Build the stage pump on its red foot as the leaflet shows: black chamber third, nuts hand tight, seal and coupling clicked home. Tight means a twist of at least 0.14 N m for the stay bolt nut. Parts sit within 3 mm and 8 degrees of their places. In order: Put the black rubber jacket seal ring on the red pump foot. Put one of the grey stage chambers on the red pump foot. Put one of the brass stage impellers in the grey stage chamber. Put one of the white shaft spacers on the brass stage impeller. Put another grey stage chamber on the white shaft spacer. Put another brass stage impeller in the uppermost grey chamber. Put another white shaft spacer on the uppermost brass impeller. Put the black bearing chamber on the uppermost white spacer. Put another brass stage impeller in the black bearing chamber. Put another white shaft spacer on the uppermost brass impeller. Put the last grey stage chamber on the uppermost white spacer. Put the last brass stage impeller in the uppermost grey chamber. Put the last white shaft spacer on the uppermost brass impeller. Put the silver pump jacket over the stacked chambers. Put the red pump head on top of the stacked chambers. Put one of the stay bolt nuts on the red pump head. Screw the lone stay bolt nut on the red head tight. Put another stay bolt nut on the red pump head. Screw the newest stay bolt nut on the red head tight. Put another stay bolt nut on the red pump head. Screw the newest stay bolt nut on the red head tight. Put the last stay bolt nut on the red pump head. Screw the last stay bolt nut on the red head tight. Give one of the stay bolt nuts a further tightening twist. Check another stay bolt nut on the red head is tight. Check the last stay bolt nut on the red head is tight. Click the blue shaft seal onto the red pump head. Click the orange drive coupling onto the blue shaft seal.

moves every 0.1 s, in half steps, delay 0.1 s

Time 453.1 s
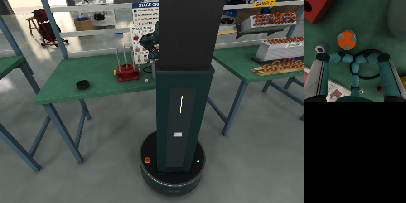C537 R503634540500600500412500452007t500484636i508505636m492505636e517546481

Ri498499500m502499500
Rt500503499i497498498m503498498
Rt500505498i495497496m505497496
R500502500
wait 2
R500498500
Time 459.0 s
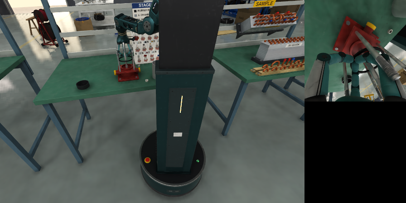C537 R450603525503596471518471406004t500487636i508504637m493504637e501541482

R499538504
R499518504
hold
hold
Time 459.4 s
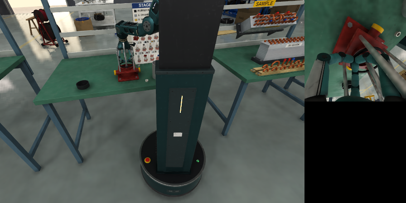C537 R449611524503596473518472405004t500487636i508504637m493504637e501540482

R499506504496500499500
R499512506494500499500
R499514506
R499514508
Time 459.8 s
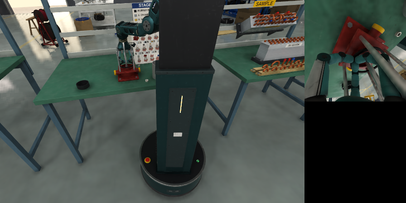C537 R450612524503596472518471406004t500487636i508504637m493504637e500540482

hold
R499504508
hold
hold
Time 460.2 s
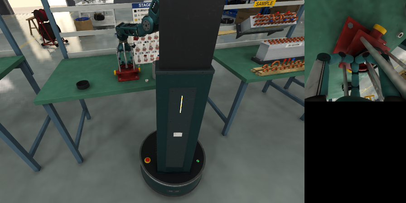C537 R450614524503596472518472406004t500487636i508504637m493504637e500540483

Ri496497497m504498497
Rt500501500i500500498m500500498
Rt500499500i504502499m495503499
Rt500498501i506503500m494504500
Ri506504501m493504501
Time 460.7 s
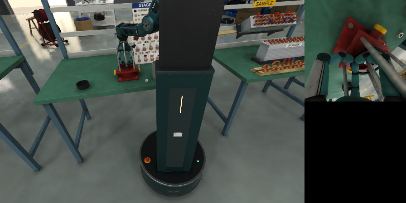C537 R450614524503596472518472406005t500486636i508505635m492505635e500540483

Ri507504501m493504501
Rm493504501
Ri504502501
Rm497502501
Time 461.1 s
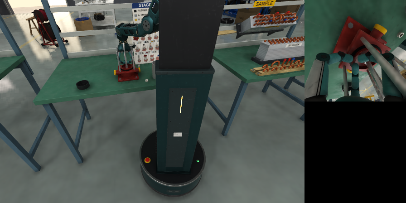C537 R449614524503596472518472406015t500485637i514508636m486508636e500540483

Rm498501501
R500498508496500499500
Rm500500501
Ri500500501
R499492508i499500500
R499482508m501499500
R499460508
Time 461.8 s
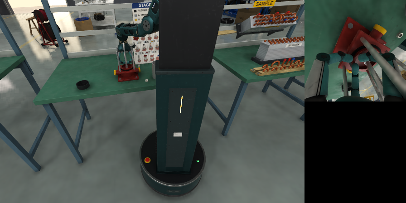C537 R450614524504596472518472406017t500484637i515509637m485509637e500540483

R498434510i499500500m501499500
R498410510
R498390510m501500500
R498382510
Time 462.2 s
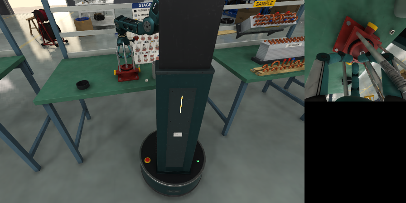C537 R450601525504596473518472406015t500484637i514508637m487508637e501541481

R499382506
R500388502
R498392500
R500408498
